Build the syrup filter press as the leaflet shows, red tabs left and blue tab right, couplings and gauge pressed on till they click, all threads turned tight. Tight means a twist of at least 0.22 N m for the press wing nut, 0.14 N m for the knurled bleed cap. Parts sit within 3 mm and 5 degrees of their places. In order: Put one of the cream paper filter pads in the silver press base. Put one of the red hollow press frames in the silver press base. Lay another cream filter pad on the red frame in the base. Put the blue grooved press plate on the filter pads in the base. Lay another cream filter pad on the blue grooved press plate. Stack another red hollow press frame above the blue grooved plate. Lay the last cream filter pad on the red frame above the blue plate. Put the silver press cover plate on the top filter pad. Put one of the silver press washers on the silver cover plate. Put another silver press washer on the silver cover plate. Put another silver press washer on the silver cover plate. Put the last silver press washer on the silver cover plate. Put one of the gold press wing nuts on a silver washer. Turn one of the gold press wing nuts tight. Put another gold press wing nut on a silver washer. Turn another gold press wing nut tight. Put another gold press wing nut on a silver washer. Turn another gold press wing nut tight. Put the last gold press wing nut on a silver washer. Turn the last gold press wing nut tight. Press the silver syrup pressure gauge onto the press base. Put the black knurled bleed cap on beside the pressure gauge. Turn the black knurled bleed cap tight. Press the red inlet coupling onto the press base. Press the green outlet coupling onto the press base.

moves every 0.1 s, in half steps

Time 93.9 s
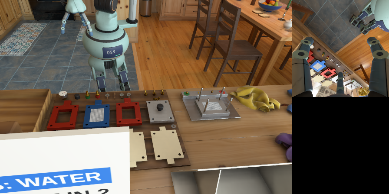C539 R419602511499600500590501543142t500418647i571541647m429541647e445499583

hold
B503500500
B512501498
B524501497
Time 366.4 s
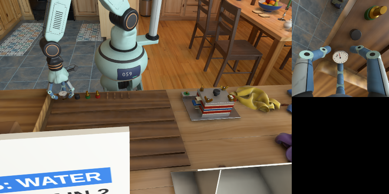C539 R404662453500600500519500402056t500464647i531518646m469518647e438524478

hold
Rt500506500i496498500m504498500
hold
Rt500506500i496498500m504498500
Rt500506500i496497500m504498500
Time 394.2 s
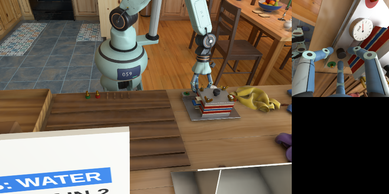C539 R577658466503597474517474405043t500471646i526515647m475515647e531524497

R500500500497396528500
R500500500496392529500
R500500500497394528500
R500500500497392528500
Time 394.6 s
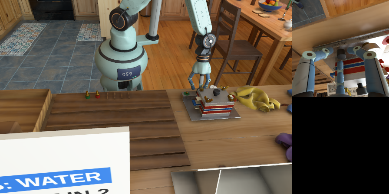C539 R577658466503597474584484449043t500471646i526514647m475514647e531524497

R501500498497392528500
R500500500496394529500
R500500500496394529500
R500500500497392528500
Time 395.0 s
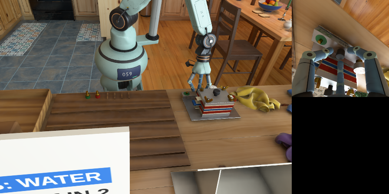C539 R577658466503597474596504526043t500471646i526514647m475515647e531524497

R500500500497392528500
R500500500497394528500
R500500500496396526500
R500500500495392528500
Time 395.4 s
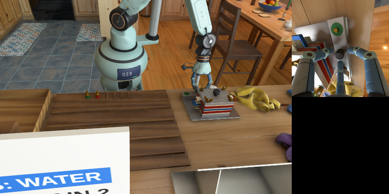C539 R577658466503597474545522587043t500471646i526514647m475515647e531524497

R500500500496392529500
R500500500497394528500
R505498496497394528500
R502500497496394529500
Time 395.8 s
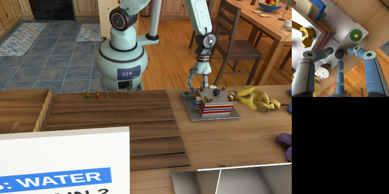C539 R577658466503597474465525590042t500471646i526514647m475515647e531524497

R500502500497392528500
R499502502497392528500
R500502497497394528500
R501502496496392529500
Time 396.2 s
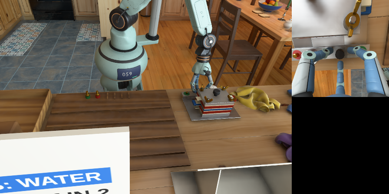C539 R577658465503597474407512534042t500471646i526514647m475515647e531524497

R501504496496402526500
R501502498498440516500
R501500498501478506500
hold
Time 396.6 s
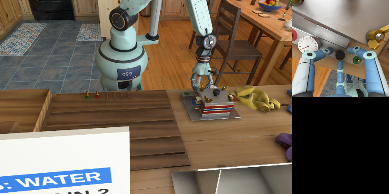C539 R577659465503597475400502498042t500471646i526514647m475515647e531525497

hold
Rt500504500i495498500m504497500
hold
Rt500504500i495498500m504497500
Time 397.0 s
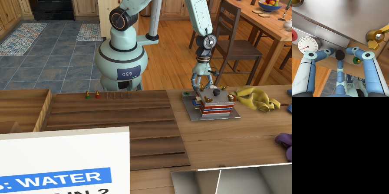C539 R577659465503597475400502498035t500474646i522513647m478513647e531525496

Rt500504500i495497500m504498500
Rt500504500i496497500m504498500
Rt500504500i495497500m504498500
Rt500504500i495497500m504498500
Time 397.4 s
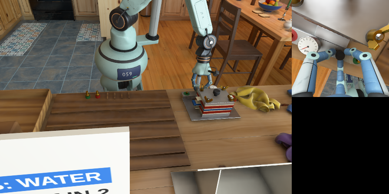C539 R577659465503597475400502498025t500479646i517510647m482510647e531525496

Rt500504500i495497500m505497500
Rt500504501i499500500m500500499
Rt500505498i492496496m508496496
R500502500t500514492i480489487m520488488
Rt500523486i470482477m530482479
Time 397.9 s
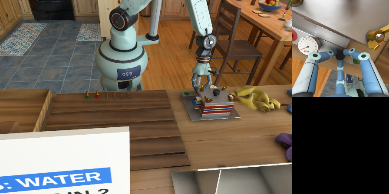C539 R577659465503597475400502498020t500482646i515508646m484509646e531525496

R500500500500506497500t500524485i468482475m531482476
R500500500501544488500i469482476m531482477
R500500500501584478500t500523486m530482478
R500500500503604472500m529482479
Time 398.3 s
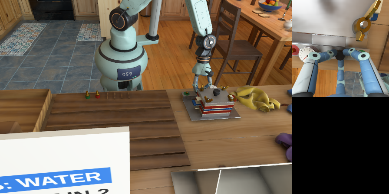C539 R577659465503597474409513539019t500482646i515507646m486510645e532525497

R500498500504608471500i468484476m528481479
R501498498504608471500
R501498498503606472500
R500498497501608471500t500525485i468486478
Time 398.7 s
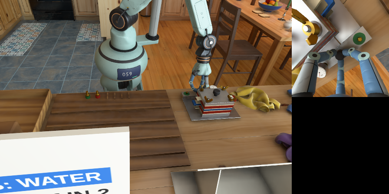C539 R577659465502597475469525592019t500481646i515506645m486510645e532525496

R500498497501608471500
R501498498501608471500i470487480m528480478
R502500497501606471500
R501500496501606471500
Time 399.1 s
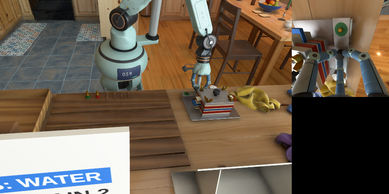C539 R577659466502597475550521584019t500482646i513507644m483509647e532525497

R501500496502606470500i472487482m531481476
R502500494501608471500
R502500494501606471500i474485483m533481474
R502500494499608470500t500522487m534481473
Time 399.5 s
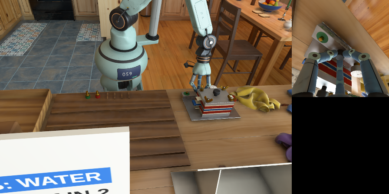C539 R577659466503597475598503522018t500484644i512509644m482509648e532525497

R500500493501608471500
R499500494501608471500
R499500494500606473500t500521488i474483481
R499502494501608471500
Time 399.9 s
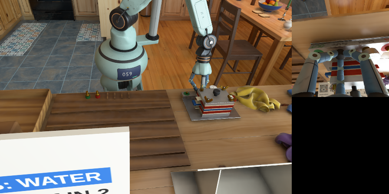C539 R577659465503597475581483444018t500485644i513509645m483510647e532525497

R499502494501608471500
R498502496500606473500t500520489i472483479m533479472
R498502496500606473500
R498502496503606472500t500519490i469483478
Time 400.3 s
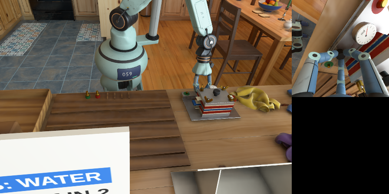C539 R577659465503597475511475404018t500485643i515508646m485511647e532525497

R496502495503606472500
R498502496500606473500i467484476m530477473
R498502496500606473500
R497502498501606474500i466486475m528477475
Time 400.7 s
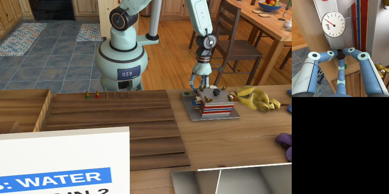C539 R577659465503597475434483427018t500484644i516507647m487511645e531525496

R497502498501600474500
R498502499500560483500
R498502499499522494500i465488475m526477478
hold
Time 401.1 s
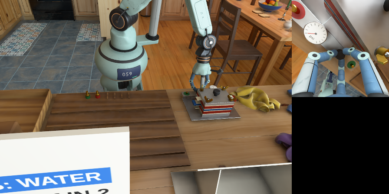C539 R577659465503597475410492457018t500483644i517506647m488511645e531525496

Ri464489474m525477478
Rt500516492i473488482m520482485
Rt500506497i489497495m507493496
Rt500499500i501501500m499500500
Rt500497500i503502500m498501500
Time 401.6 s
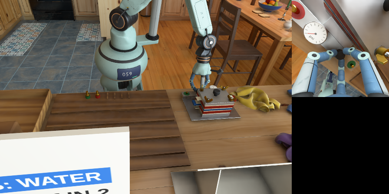C539 R577659465503597475410492457020t500482645i518506648m487511645e531525496

Rt500495500i504503499m496502500
Rt500489501i510508499m490504501
Rt500488501i507507499m489503501
Rt500495501i504505500m492502501
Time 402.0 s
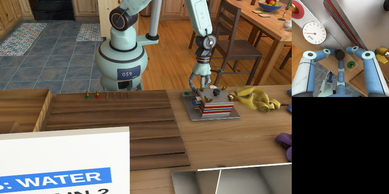C539 R577659465503597475410491456039t500471646i525512646m478515646e532525496

R500500500499492502500t500500501m497500501
R499498502499456512500
R499496504496416522500i501502500
R499496504496398526500
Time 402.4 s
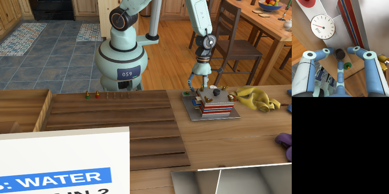C539 R577659465503597474431483430042t500471647i525514647m475515647e532525497

R500496503497394528500i500501500
R499498502497394528500i500499500
R500500500497392528500
R500500500497394528500
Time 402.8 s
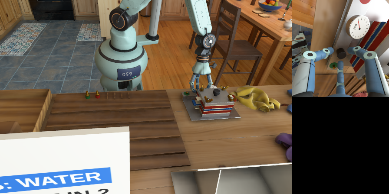C539 R577658466503597474506474404042t500471647i526515647m475515647e531524497

R500500500496392529500
R500500500496394529500
R500500500497394528500
R500500500497394528500
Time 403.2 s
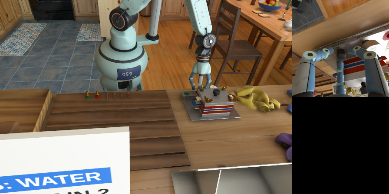C539 R577658466503597474578482441042t500471647i526514646m475515647e531524497

R500500500496392529500
R500500500497394528500
R500500500497394528500
R500500500496394529500
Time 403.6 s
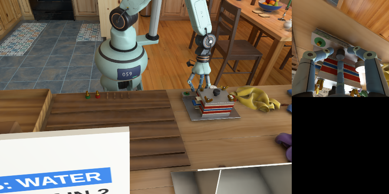C539 R577658466503597474599501516042t500471647i526514646m475515647e531524497

R500500500496392529500
R500500500497394528500
R500500500497394528500
R500500500497392528500
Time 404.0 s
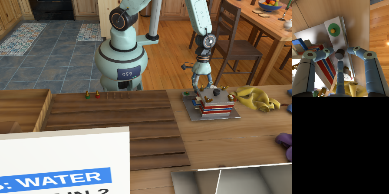C539 R577658466503597475554520582042t500471647i526514646m475515647e531524497

R500500500497394528500
R500500500496394526500
R504498498496392526500
R501500498496392529500t500499500
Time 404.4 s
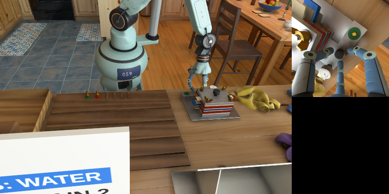C539 R577658466503597474474526593042t500472647i526514646m475515647e531524497

R500500500496394529500
R500502500497396528500
R500502497497394528500
R501504496497394528500
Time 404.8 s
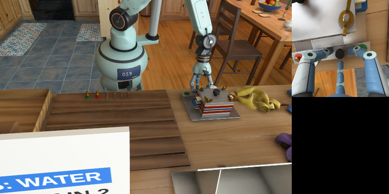C539 R577659465503597474411514543042t500471647i526514646m475515647e531525497

R501504496497400525500
R500502497498436516500
hold
hold
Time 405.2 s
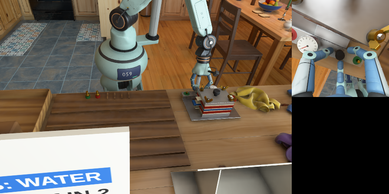C539 R577659465503597474400502497042t500471647i526514646m475515647e532525496

R500500500500500500500
hold
Rt500505500i496498500m504497500
hold
Rt500505500i496498500m504497500
Rt500505500i496498500m505497500
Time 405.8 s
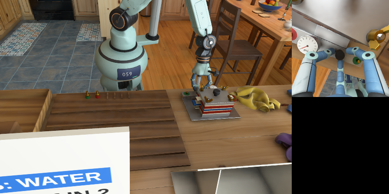C539 R577659465503597474400502497033t500476646i522512647m479512647e532525496

Rt500505500i496498500
Rt500505500i496498500m505498500
Rt500502500i496498500m505497500
Rt500499500i496498500m501500500
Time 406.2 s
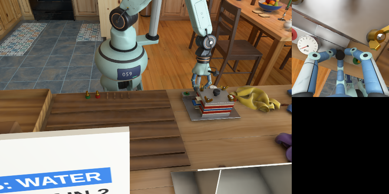C539 R577659465503597474400502497025t500480647i518510647m483510647e532525496

Ri496498500
Ri498499500
Rt500511496i489494494m514492494
Rt500518492i481489488m522487488
R500500500500508497500t500515493i483491490m519489489
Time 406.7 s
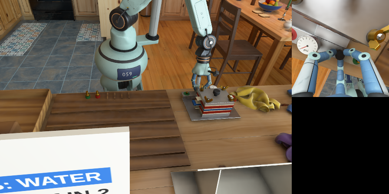C539 R577659465503597475400502497021t500481646i515508646m484509647e532525496

R500500500501544488500t500516492i481489488m521487487
R500500500502584480500t500519491i478488486m523485485
R501500498503604472500
R501500498503606472500t500521489i475487483m526483482
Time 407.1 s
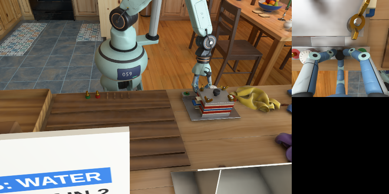C539 R577659465503597474413515548020t500481646i515507645m485510646e532525496

R501498498503606472500t500523487i473486481m528481479
R501498498503606472500t500526485i470486479m531480476
R501498498501606471500t500526484i471486480
R501498498501606471500m530479476
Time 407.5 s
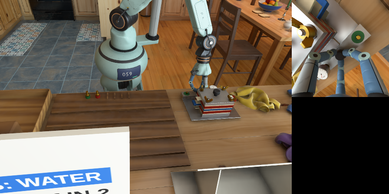C539 R577659465503597475479525594019t500481647i514506644m486510646e532525496

R500500497501606471500i472487481
R501500496503606472500
R501498496503606472500i473488483m530478475
R501498496501606471500
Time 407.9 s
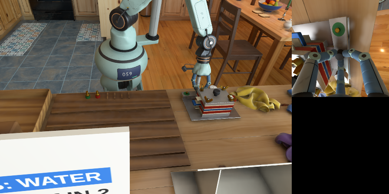C539 R577659465502597475558519579018t500482646i513507643m485511647e532525496

R501500496501606471500t500525485i474487484m532477473
R501500496501604471500
R501500496501606471500
R499500494501606471500t500523486i476484484m533477471
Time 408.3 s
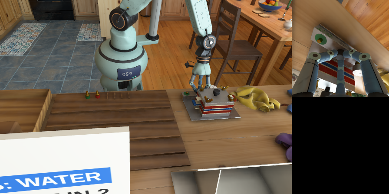C539 R577659466503597475599500512018t500483645i511510643m484511648e532525496

R499500494501606471500
R499500494501606471500
R499500494503608472500
R499500494503606472500t500521489i474483482m532475471
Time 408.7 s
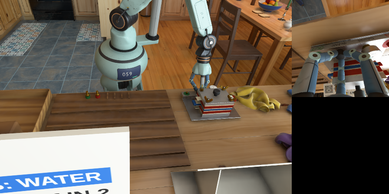C539 R577659465503597475575482437018t500484644i513510645m485512648e532525496

R498502496500606473500
R498502496500608473500i472483480m531474470
R498502496501606471500
R498502496501606471500i470484478
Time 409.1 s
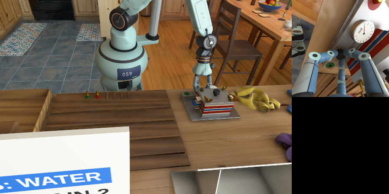C539 R577659465503597475502475403018t500484644i515509646m487513647e532525496

R497502498500606473500
R497502498501606474500m528473472
R497502498501606474500
R497502498500598476500i468486477
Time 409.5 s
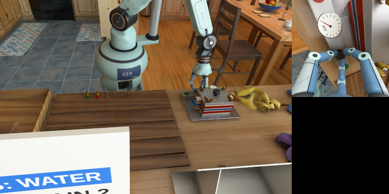C539 R577659465503597475428485432018t500483645i516507647m489513645e532525496

R498502499500564483500i467487477m526472474
hold
Rt500523487i466489476m524472476
R498502499497500500500
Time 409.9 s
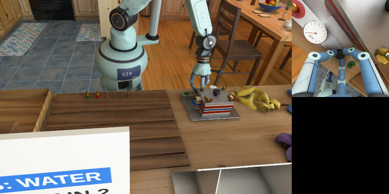C539 R577659465503597476411492455018t500482645i516507647m489512645e531525496

hold
hold
Rt501518491i474489484m521479483
Rt500506498i490497496m507492496
Rt500499500i501501500m499500500
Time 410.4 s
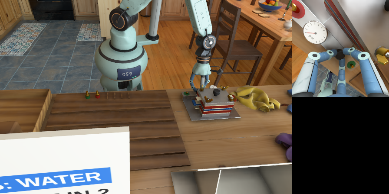C539 R577659465503597475411491456020t500482646i517507647m489512645e531525496

Rt500497500i502502500m497501500
Rt500495500i504503499m496502500
Rt500490500i509507499m489503501
Rt500489500i507506499m488502501
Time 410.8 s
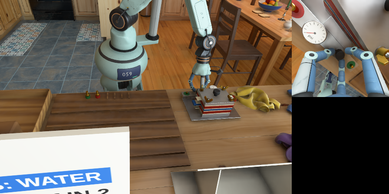C539 R577659465503597475411491455035t500473646i523511647m482515646e532525496

Rt500495501m491501501
R502500501499492502500i501502500m496500501
R502498501499454512500
R500496503498414523500t500501500i501502500
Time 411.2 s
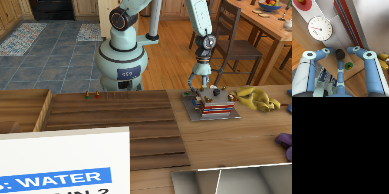C539 R577659465503597475425486436042t500470647i525514646m475515647e532525496

R499496504496398526500i501501501
R499498504497392528500
R499500502497394528500
R500500500497394528500i499499500
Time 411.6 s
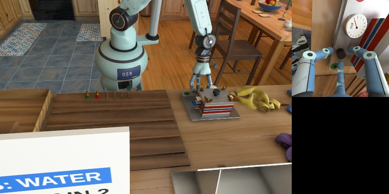C539 R577659466503597474498474403043t500471647i526515647m475515647e531524497

R500500500497394528500
R500500500496392529500
R500500500496392529500
R500500500497394528500
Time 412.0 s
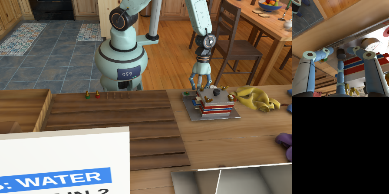C539 R577659466503597474573480435042t500471647i525514647m475515647e531524497

R500500500497392528500
R500500500497392528500
R500500500497394528500
R500500500496394529500
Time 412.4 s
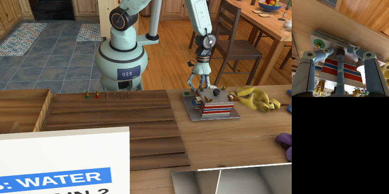C539 R577659466503597475600499509042t500471647i525514647m475515647e531524497

R500500500495394528500
R500500500497392528500
R500500500497392528500
R500500500497392528500
